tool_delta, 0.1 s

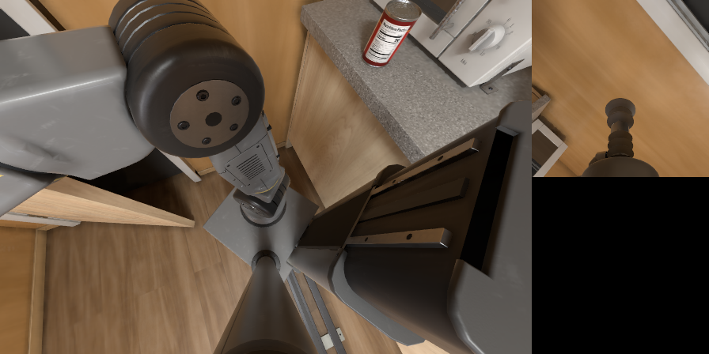R -378 200 141, -8 27 96, -86 -50 7, 40. Base. Camera 1247, 0 93 36, 100 0 0

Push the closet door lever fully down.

R519519463490500487500 B500500500
